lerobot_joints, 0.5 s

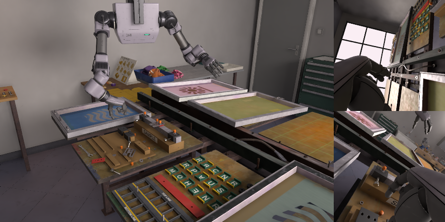R joints 31 7 70 52 -107 -90, 515 -203 126, -4 13 -99, -17 98 14, 36, tips 15 10 125, 23 78 125, 5 44 74, -11 40 66, -27 37 60. L joints -24 35 132 -11 -51 4, 427 413 282, 42 53 -74, -90 36 -26, 96, tips 15 12 123, 26 -105 124, 5 -106 125, -16 -106 122, -40 -102 103. Torso joints 707. Base. Camera 1857 -328 668, -89 26 -36, 28 96 0
{"right_j1.pos": 30.7, "right_j2.pos": 7.4, "right_j3.pos": 69.8, "right_j4.pos": 52.2, "right_j5.pos": -107.1, "right_j6.pos": -90.3, "right_grip.pos": 37, "right_thumb_x.pos": 15.4, "right_thumb_y.pos": 10.3, "right_thumb_z.pos": 124.7, "right_index_x.pos": 23.3, "right_index_y.pos": 78.4, "right_index_z.pos": 125.2, "right_middle_x.pos": 5.0, "right_middle_y.pos": 43.7, "right_middle_z.pos": 73.9, "right_ring_x.pos": -11.3, "right_ring_y.pos": 39.8, "right_ring_z.pos": 66.1, "right_little_x.pos": -27.0, "right_little_y.pos": 37.3, "right_little_z.pos": 59.6, "left_j1.pos": -23.9, "left_j2.pos": 35.0, "left_j3.pos": 132.2, "left_j4.pos": -10.6, "left_j5.pos": -51.4, "left_j6.pos": 3.7, "left_grip.pos": 100, "left_thumb_x.pos": 15.0, "left_thumb_y.pos": 12.0, "left_thumb_z.pos": 123.1, "left_index_x.pos": 25.9, "left_index_y.pos": -105.4, "left_index_z.pos": 124.4, "left_middle_x.pos": 5.0, "left_middle_y.pos": -106.2, "left_middle_z.pos": 125.3, "left_ring_x.pos": -16.1, "left_ring_y.pos": -106.3, "left_ring_z.pos": 121.7, "left_little_x.pos": -39.7, "left_little_y.pos": -102.0, "left_little_z.pos": 103.2, "t1.pos": 706.8, "forward.pos": 0.0, "left.pos": 0.0, "turn_left.pos": 0.0}

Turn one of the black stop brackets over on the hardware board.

{"right_j1.pos": 30.7, "right_j2.pos": 7.4, "right_j3.pos": 69.9, "right_j4.pos": 52.2, "right_j5.pos": -107.1, "right_j6.pos": -90.3, "right_grip.pos": 37, "right_thumb_x.pos": 15.3, "right_thumb_y.pos": 11.4, "right_thumb_z.pos": 124.8, "right_index_x.pos": 23.8, "right_index_y.pos": 80.5, "right_index_z.pos": 125.6, "right_middle_x.pos": 5.0, "right_middle_y.pos": 43.2, "right_middle_z.pos": 74.2, "right_ring_x.pos": -11.3, "right_ring_y.pos": 40.4, "right_ring_z.pos": 66.4, "right_little_x.pos": -27.0, "right_little_y.pos": 38.3, "right_little_z.pos": 59.7, "left_j1.pos": -23.9, "left_j2.pos": 35.0, "left_j3.pos": 132.2, "left_j4.pos": -10.6, "left_j5.pos": -51.5, "left_j6.pos": 3.7, "left_grip.pos": 100, "left_thumb_x.pos": 15.0, "left_thumb_y.pos": 12.0, "left_thumb_z.pos": 123.1, "left_index_x.pos": 25.9, "left_index_y.pos": -105.4, "left_index_z.pos": 124.4, "left_middle_x.pos": 5.0, "left_middle_y.pos": -106.2, "left_middle_z.pos": 125.3, "left_ring_x.pos": -16.1, "left_ring_y.pos": -106.3, "left_ring_z.pos": 121.7, "left_little_x.pos": -39.7, "left_little_y.pos": -102.0, "left_little_z.pos": 103.2, "t1.pos": 706.8, "forward.pos": 0.2, "left.pos": 0.1, "turn_left.pos": 0.0}
